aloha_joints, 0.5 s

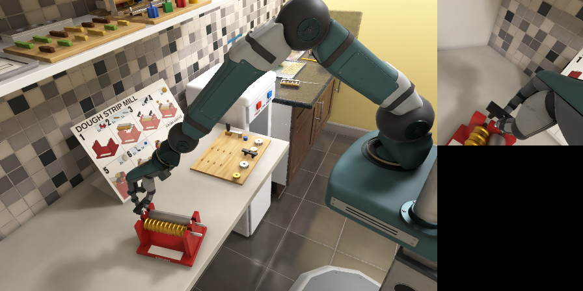R joints -44 42 97 -2 23, 514 479 1005, -6 27 -96, 90 43 7, 2, tips 15 35 124, 16 58 125, 6 44 63. Torso joints 722. Base. Camera -51 699 1585, 59 -55 -59, -72 -69 -8
[-0.771, 0.729, 1.689, -0.032, 0.406, 0.02, 0.015, 0.035, 0.124, 0.016, 0.058, 0.125, 0.006, 0.044, 0.063, 0.722, 0.000, 0.000, 0.000]

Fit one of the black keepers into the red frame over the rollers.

[-0.776, 0.775, 1.685, -0.084, 0.406, 0.00, 0.016, 0.047, 0.120, 0.018, 0.045, 0.121, 0.006, 0.044, 0.063, 0.722, 0.000, 0.000, 0.000]
